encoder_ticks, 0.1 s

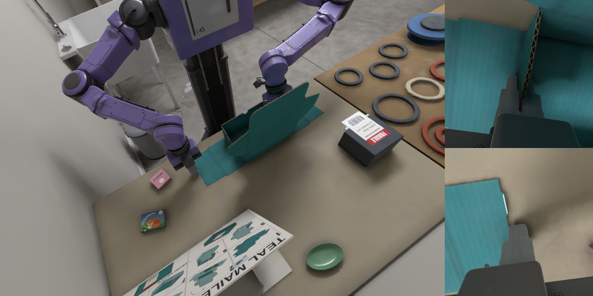R joints 53 66 114 107 -86 -90 62, 502 -312 14, 17 2 -98, 8 -100 0, 0. L joints 74 32 87 109 -94 -98 114, 479 60 24, 29 2 -96, 8 -100 0, 7. Torso joints 777. Base. Camera 890 -285 653, -55 13 -83, 44 88 -15
2646,2800,3341,3264,1066,1027,2749,0,2887,2412,3042,3283,981,932,3349,7,777,0,0,2048

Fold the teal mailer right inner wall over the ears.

2651,2798,3340,3268,1070,1020,2756,0,2883,2411,3039,3280,974,935,3348,0,776,0,0,2048
